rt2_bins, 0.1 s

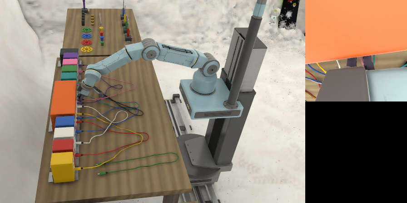R 820 84 52, 42 0 -91, -1 -100 -1, 13. Base. Camera 712 1485 1138, -17 -77 -62, -98 16 7

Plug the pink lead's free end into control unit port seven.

0 128 128 128 128 128 128 163 128 128 128
